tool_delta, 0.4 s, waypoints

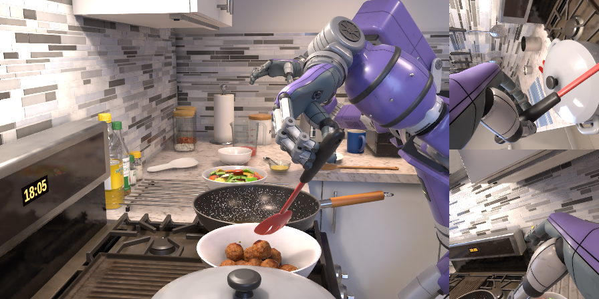R 145 96 1389, -30 50 -81, -94 -32 15, 96, tips 15 -12 123, 21 106 124, 4 106 125, -13 107 122. L 122 139 592, 24 66 -71, 96 -4 28, 18, tips 16 -29 124, 22 -61 126, 5 -63 125, -12 -61 121. Camera 454, 0 21 98, 100 1 0

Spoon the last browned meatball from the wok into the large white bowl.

R500500500 L516514417519493509485t502469488i498520491m499507497r500503499
